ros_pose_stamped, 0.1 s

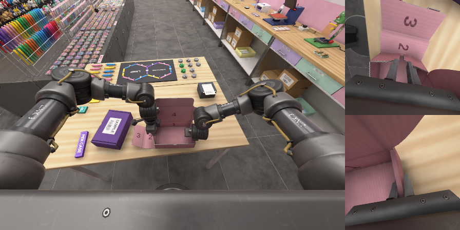R 485 -123 21, 44 0 -90, 2 -100 0, 9. L 466 109 73, 1 0 -100, 100 1 1, 23. Base. Head 0 54. Camera 120 -1 714, 59 0 -81, 0 -100 0
right_pose: {position: {x: 0.4852, y: -0.1229, z: 0.0205}, orientation: {x: 0.974, y: 0.010, z: 0.227, w: 0.000}}
right_gripper: {position: 0.0091}
left_pose: {position: {x: 0.4664, y: 0.1090, z: 0.0730}, orientation: {x: 0.702, y: 0.712, z: 0.003, w: 0.002}}
left_gripper: {position: 0.0233}
base: {forward: 0.0000, left: 0.0000, turn_left: 0.000}
head: {pan: 0.001, tilt: 0.943}

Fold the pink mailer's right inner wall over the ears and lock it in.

right_pose: {position: {x: 0.4880, y: -0.1200, z: 0.0152}, orientation: {x: 0.970, y: 0.008, z: 0.243, w: -0.001}}
right_gripper: {position: 0.0000}
left_pose: {position: {x: 0.4667, y: 0.1100, z: 0.0698}, orientation: {x: 0.701, y: 0.713, z: 0.000, w: -0.001}}
left_gripper: {position: 0.0245}
